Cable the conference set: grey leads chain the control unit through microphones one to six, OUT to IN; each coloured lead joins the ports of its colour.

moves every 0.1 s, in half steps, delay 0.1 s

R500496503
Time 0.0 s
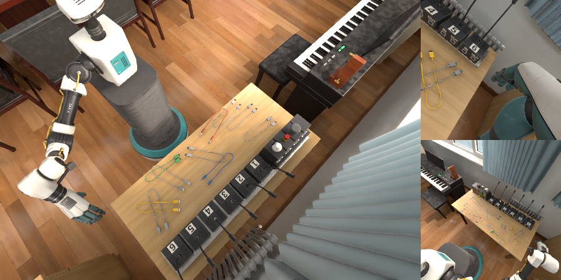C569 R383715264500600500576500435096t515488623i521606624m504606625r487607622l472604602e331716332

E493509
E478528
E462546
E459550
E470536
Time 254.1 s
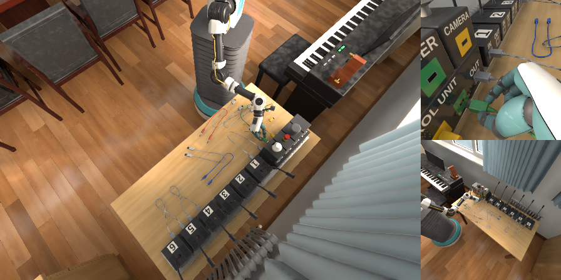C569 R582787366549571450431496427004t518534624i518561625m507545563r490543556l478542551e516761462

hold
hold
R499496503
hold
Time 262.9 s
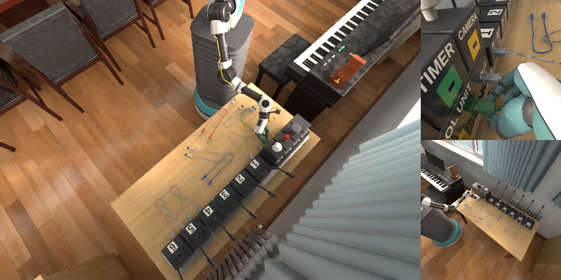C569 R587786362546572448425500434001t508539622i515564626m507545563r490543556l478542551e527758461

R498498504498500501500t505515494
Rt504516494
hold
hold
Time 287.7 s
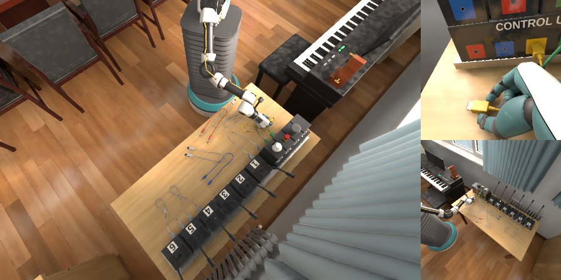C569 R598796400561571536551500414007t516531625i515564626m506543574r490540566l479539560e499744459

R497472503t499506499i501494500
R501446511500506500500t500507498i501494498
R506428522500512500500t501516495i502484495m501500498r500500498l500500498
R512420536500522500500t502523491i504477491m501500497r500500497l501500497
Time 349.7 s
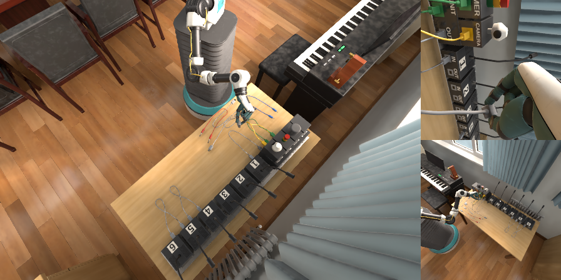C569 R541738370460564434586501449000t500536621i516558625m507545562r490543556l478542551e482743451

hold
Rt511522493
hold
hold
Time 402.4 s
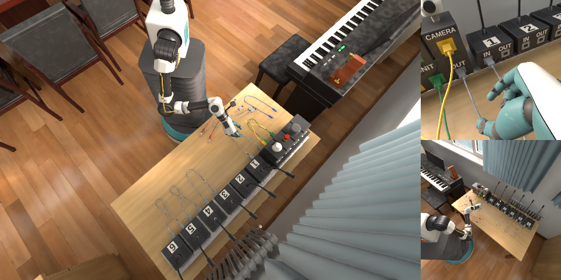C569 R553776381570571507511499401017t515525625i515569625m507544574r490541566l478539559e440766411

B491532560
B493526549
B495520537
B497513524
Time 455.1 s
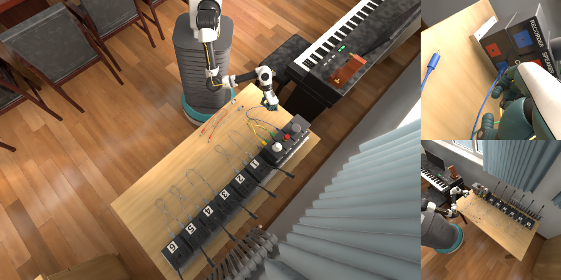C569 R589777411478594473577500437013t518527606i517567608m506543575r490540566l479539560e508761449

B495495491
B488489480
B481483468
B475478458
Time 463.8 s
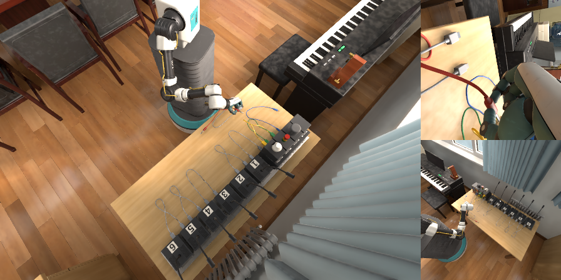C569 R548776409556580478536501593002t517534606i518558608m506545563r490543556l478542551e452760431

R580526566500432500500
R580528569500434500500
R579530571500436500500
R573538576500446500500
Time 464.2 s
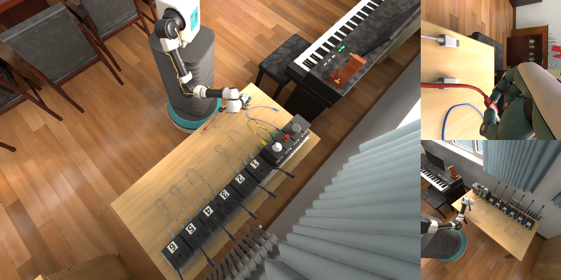C569 R564782422560580505492500600002t517534606i518558608m506545563r490543556l478542551e480757440

R567544575498460501500
R552550571498476501500
R541548562
R526546548
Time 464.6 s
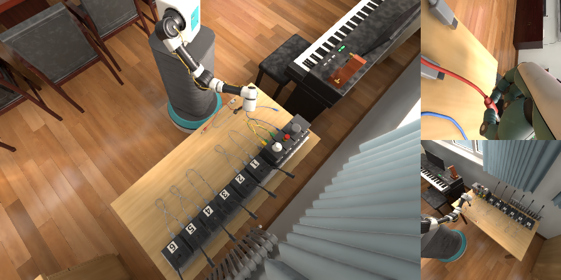C569 R576791436557580519468500595002t517534606i518558608m506545563r490543556l478542551e495752449

R519540533
R511530519t501509496i502491495
R507518510t501506498i501494497
R502508506t501504498i501495497
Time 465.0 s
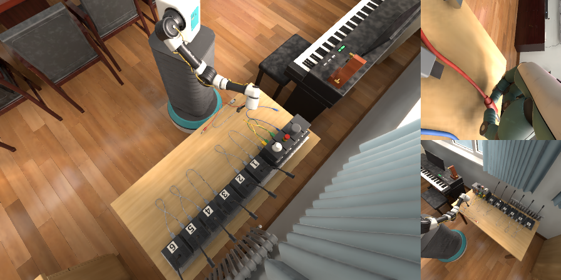C569 R580798442557580519468500595002t517534606i518558608m506545563r490543556l478542551e497751453

hold
hold
Rt500506498i501494498
Rt500507497i501493497
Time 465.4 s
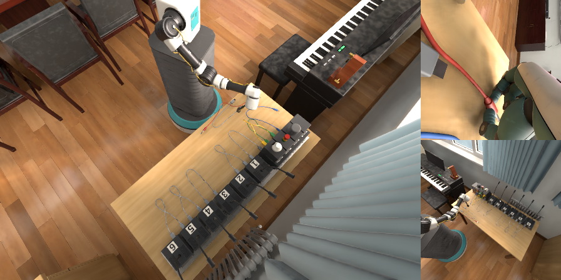C569 R580799442557580519468500595002t518534606i518558607m506545563r490543556l478542551e497751453

Rt500504499i500496499
Rt501500500i500500499
Rt500498500i500502500
Rt500495500i499505500
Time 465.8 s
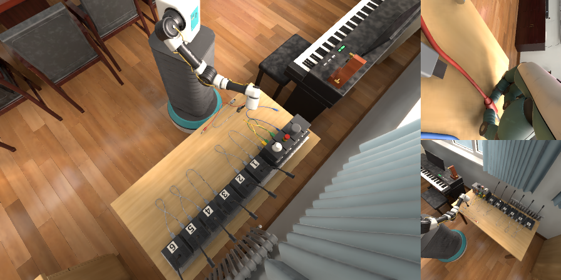C569 R580799442557580519468500595003t518533606i518559607m506545563r490543556l478542551e497751453

Rt500491501i499510500m500499503r500499502l500499501
Rt500490502i499511500m500499506r500496504l501498505
R498496501t500492501i499509500m500500506r500499505l500499503
Ri500504500m500500506r500499503l501498503
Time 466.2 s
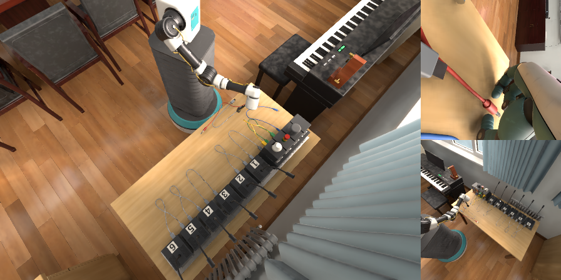C569 R580799442557580519469500595018t517524607i517570607m506544568r490541560l478540555e497752453

Rt500497500i500499501m500500505r500501504l501498503
Rm500500504
R501496502i500498500r500501503
Rt500501499r500499503l500501502
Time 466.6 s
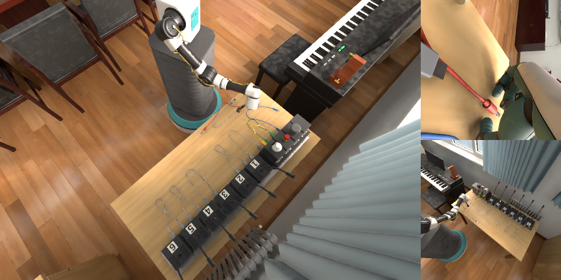C569 R580799442557580519469500595021t517521607i517569608m506544574r490541564l479538558e497752453

R498486501t500505499i501496499m500500499r500499501l500501501
R496470501t500507498i501495498m500500497r500500497l501501498
R482448498t500507499i501494498m500500497r500500497
R460432492t500500501i499502501m500500502r500500502l500500502
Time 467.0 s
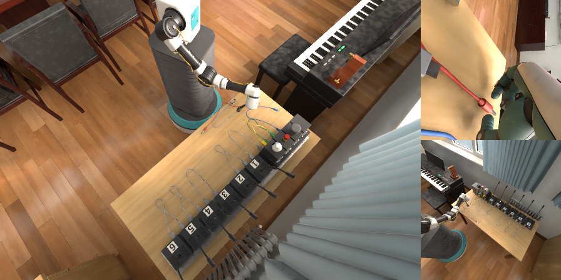C569 R579794442557580519469500595012t517527605i518564606m506544571r490541563l479539557e496752453

R449434487i499504502r500500502l500500502
R456450489m500500502r500500502l500500502
R472472495m500500501l500500501
R487488499
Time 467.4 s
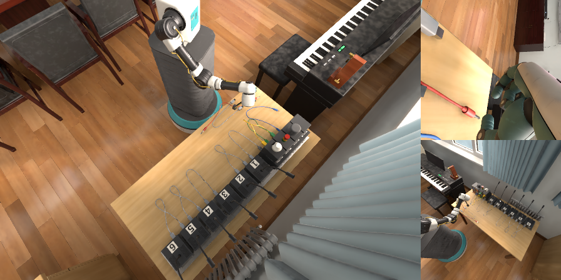C569 R571785439557580518469501595015t517525607i517568608m506544574r490541565l479539559e489756451

Rr500500501
hold
R500496503
hold
R500496503t501498504i499504506
Rt501488513i498515514
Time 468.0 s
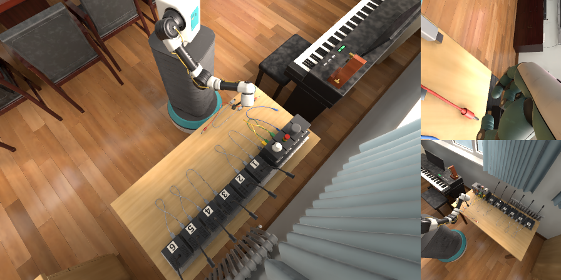C569 R570785439557580519469500595016t517525607i517568608m506544574r490541566l479539560e489756450

Rt502476517i498528515
Rt500471512i499530508
Rt499475503
Rt497487499i501507499
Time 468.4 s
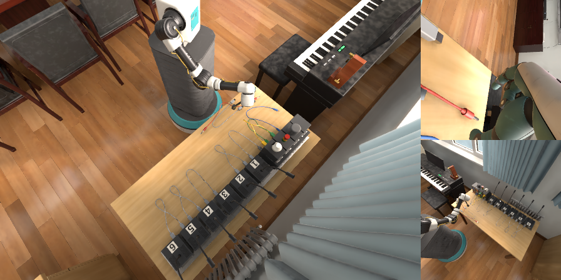C569 R571785439557580519469500595061t518497625i515602625m506544574r490541566l479539560e489756450

Rt497494498
Ri500501500
R500496503500502500500t499507501i500495501
R497494502500508503500t500514501i500488501
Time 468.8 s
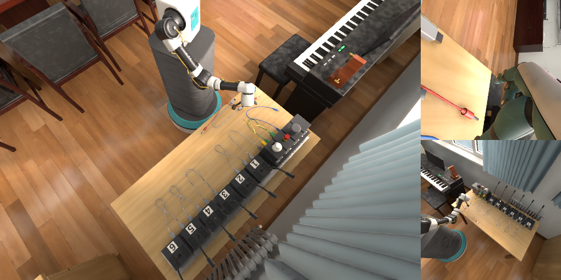C569 R571785439557580518469500595069t515489623i515602625m506544574r490541566l479539560e489756450

R491490501499516508500t500514501i500488500
R484482501497528517500i500491499
R478476501496542525500i500490500
R476472500496550529500t500504498i500487500
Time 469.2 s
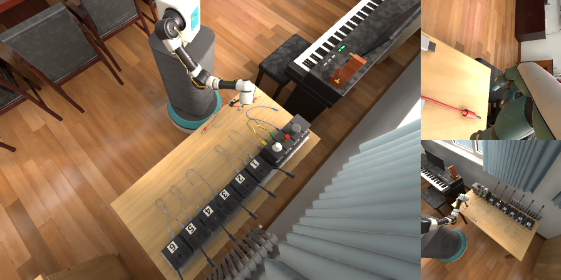C569 R568782439551585508485500599047t515504625i515587625m506544574r490541566l479539560e487759453

R474472498499554530500t500511500i500488500
R476474497502556530500t500512500i500488500
R475476496505556531500t500511500i500495500
R475478493507556531500t500510500i500495500
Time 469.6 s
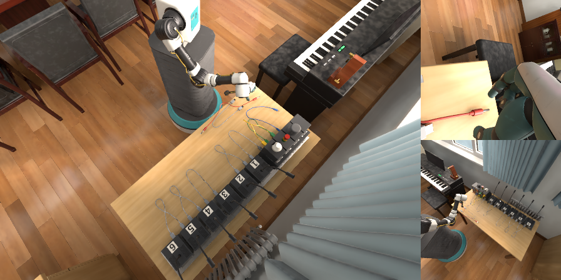C569 R563778437533594493522500598027t515516624i515573626m506544574r490541566l479539560e485761457

R475482493511556529500t500509500i500496500
R474486494512556528500t500502500i500493499m500500499r500500499
R474488494516556526500t500502500i499498500m500499500r500499500
R474488491518556526500t500505499i500495499m500500499r500500499
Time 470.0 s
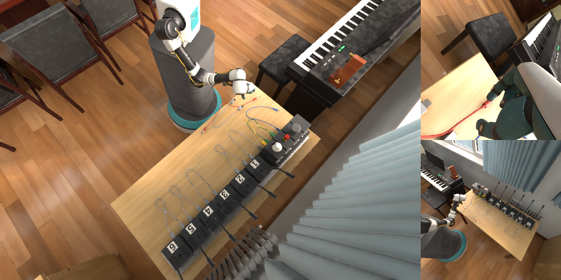C569 R557776435512599492555500583018t515522624i515567625m506543574r490540566l479539560e483762457

R474490491522556524500t501513497i501489497m500500497r500500497l500500498
R473494490523556523500t500501500i500502500m500500501r499500500l501500500
R471496491524556520500m500500502r500500501l500500501
R472498488524556517500l500500501
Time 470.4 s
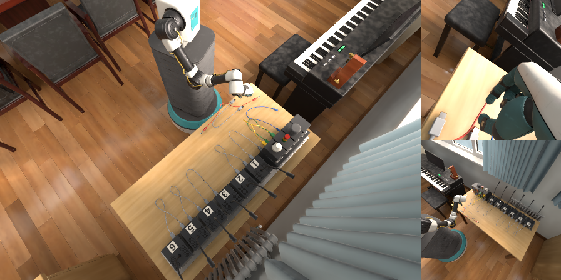C569 R551775433496600506582500557013t515527624i515567625m506543574r490540565l479539559e478764453

R470498489528556515500
R470500489530556511500
R470502489530556508500
R468504489531556505500
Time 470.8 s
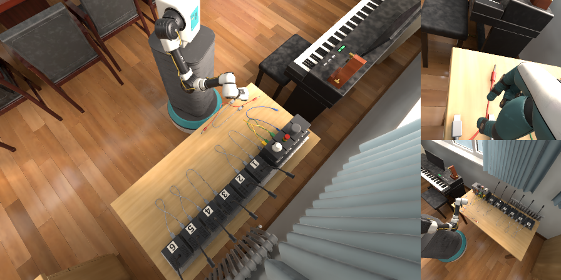C569 R546776431494596526597500524016t515525624i515569625m506543574r490540566l479539560e466766447

R468506489529556504500
R466508490531556503500
R466508490532556497500
R464510491533556494500
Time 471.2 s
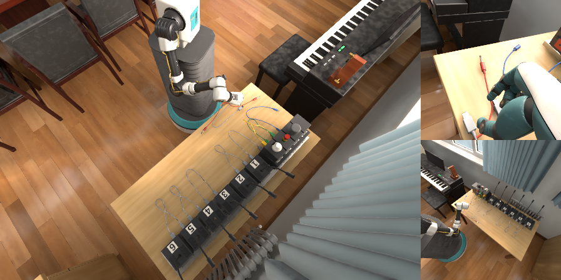C569 R540777429506589545599500487016t515525624i515569625m506543574r490540566l479539560e447766442

R464512491530556491500
R465514492529556489500
R465516492526554489500
R469516495524548488500
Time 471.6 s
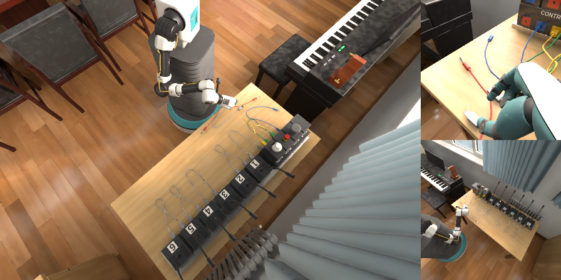C569 R534780428529578555588500453016t515525624i515569625m506543574r490540566l479539560e425762440

R476516497518538487500
R486518500510524490500
R493518500505514497500
R498512501502506499500
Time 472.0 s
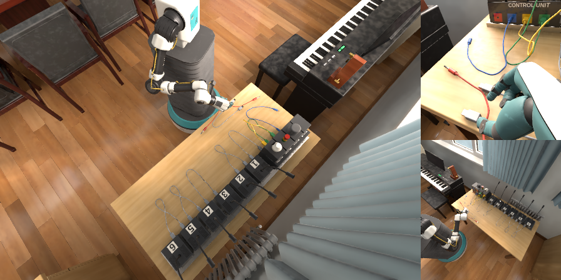C569 R531783427544571555578500437016t515525624i515569625m506543574r490540566l479539560e416761445

hold
R501500502
hold
hold
R510506510500502500500
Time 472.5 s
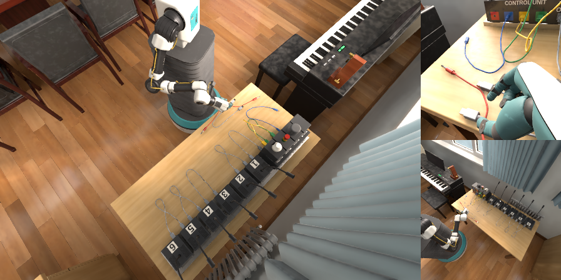C569 R531784427545571555577500436016t515525624i515569625m506543574r490540566l479539560e416761446

R518516519500506500500
R528530529500510500500
R531540534500510500500
R527544532500510503500
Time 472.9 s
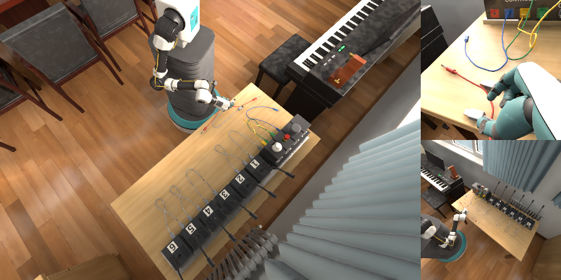C569 R535789431548570552574500433016t515525624i515569625m506543574r490540566l479539560e423768460

R519540521
R510528510500504500500
R502518503
R500508503
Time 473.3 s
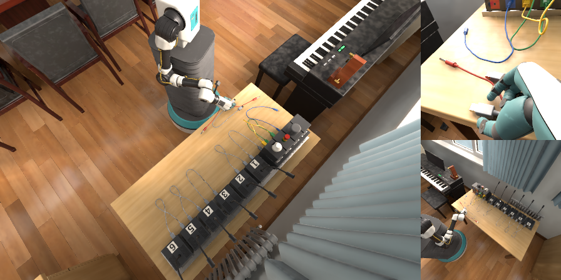C569 R538796434549571551572500430016t515525624i515569625m506543574r490540566l479539560e428771468

hold
hold
Rt500505500i500496500
hold
Rt500505500
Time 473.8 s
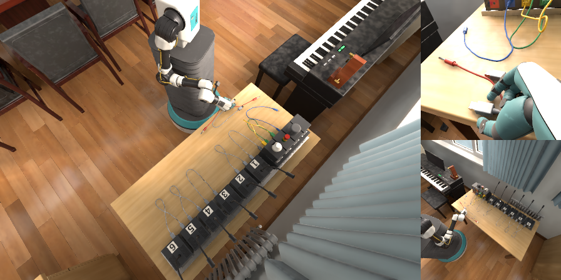C569 R538796434549571551572500430014t515527624i515568625m506543574r490540566l479539560e428771468

Rt500499500i500496500
Rt500499500i500496500
Ri500495500
Ri500495500
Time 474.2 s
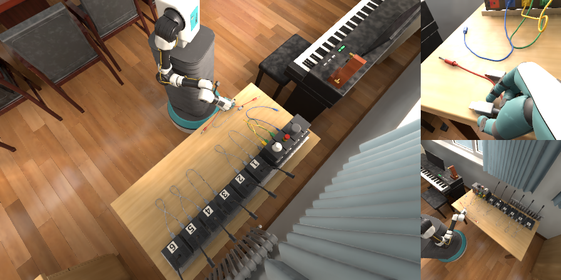C569 R538796434549571551572500430012t515527625i516564626m506543574r490540566l479539560e428771468

Ri500495500
R501500502i500494500
Ri500494500
Ri501493500
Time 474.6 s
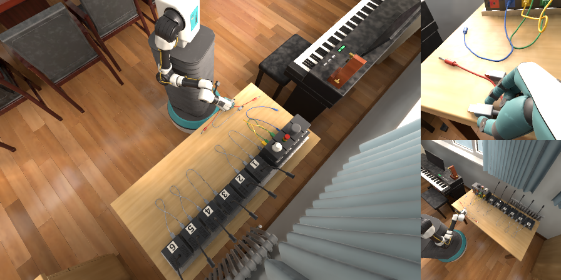C569 R538796434549570551572500430010t515527625i516559626m506543574r490540566l479539560e428771468

Rt500502499
Rt501512497i502489495m500500499r500500499l500500499
Rt502522494i503481491m500500497r500500497l501500497
Rt503529490i505475487
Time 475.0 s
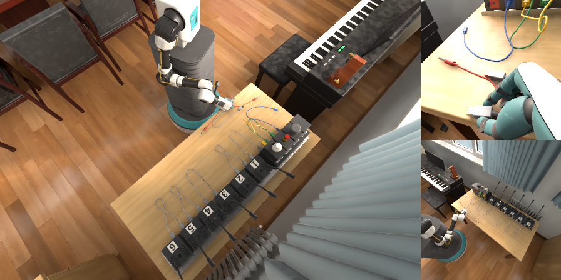C569 R538796434549571551572500430007t515527624i517555626m506543574r490540565l478539559e428771468

Ri505476488m500500497r500500497l501501497
R501490502m500500497r500500497
R502476499t503527491m500500497r500500497l500500498
R497456482500506500500t503524492i504480490m500500497r500500497l500500498
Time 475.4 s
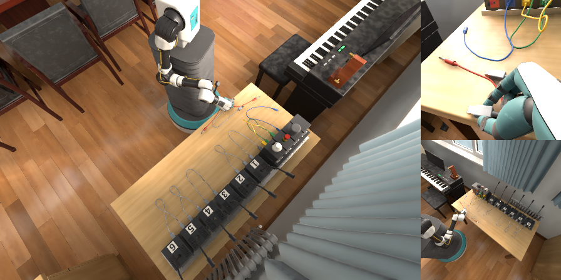C569 R538795434549571551572500430006t515528624i516555625m506544570r490540561l479540555e428771468

R489442454498516501500t502516496i502487495m500500497l500500498
R480440423498528501500t502513496i502490496m500500497r500501497l500501498
R476448402500534500500t502513497i502489496m500500497l500501498
R473460392500538500500m500500497l500501498
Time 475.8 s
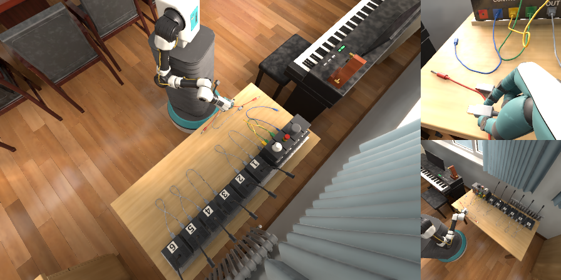C569 R535786424554571544563501422007t515528624i516556626m506544566r490541558l479541553e422767456

R474466389500538500500t502515496i503485494m500501498r499501499
R474468386500540500500t502518495i503483493m500501498l500501499
R474468386500540500500t502520494i503480492r499501499
R474470386499540498500t503523492i503478490r500502499
